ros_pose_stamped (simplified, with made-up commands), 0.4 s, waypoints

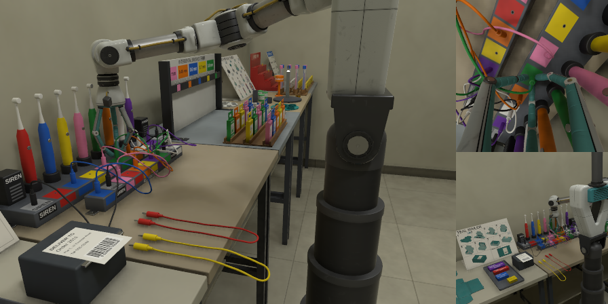R 671 -241 59, 0 0 -100, 100 -1 0, 17, tips 0 -15 199, 13 8 199, -13 7 199. Base. Camera 46 644 391, 28 -91 -31, -96 -29 -1
pose: {position: {x: 0.6712, y: -0.2414, z: 0.0591}, orientation: {x: 0.711, y: 0.703, z: 0.000, w: 0.003}}
gripper: {position: 0.0167}
thumb: {thumb_x: 0.0000, thumb_y: -0.0150, thumb_z: 0.1990}
index: {index_x: 0.0126, index_y: 0.0075, index_z: 0.1994}
middle: {middle_x: -0.0126, middle_y: 0.0071, middle_z: 0.1992}
base: {forward: 0.0000, left: 0.0000, turn_left: 0.000}

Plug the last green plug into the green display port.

pose: {position: {x: 0.6715, y: -0.2407, z: 0.0805}, orientation: {x: 0.711, y: 0.703, z: 0.000, w: 0.003}}
gripper: {position: 0.0216}
thumb: {thumb_x: 0.0000, thumb_y: -0.0168, thumb_z: 0.1993}
index: {index_x: 0.0143, index_y: 0.0085, index_z: 0.1998}
middle: {middle_x: -0.0149, middle_y: 0.0086, middle_z: 0.1995}
base: {forward: 0.0002, left: 0.0001, turn_left: 0.000}
